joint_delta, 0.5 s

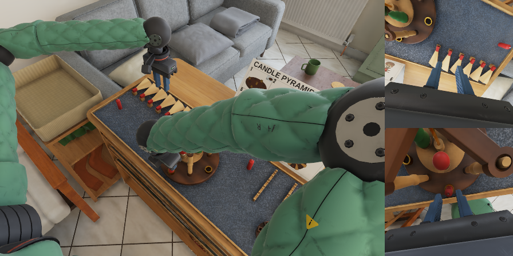R joints 140 2 -123 125 -69 47 104, 507 143 860, 21 0 -98, -2 -100 0, 30. L joints 121 59 -107 112 108 -94 55, 687 332 977, -1 0 -100, -7 100 0, 30. Torso joints 452. Camera 245 -160 1566, 48 38 -79, 63 -77 2

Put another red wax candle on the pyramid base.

R542623539518554592335500 L455374497447544548600500
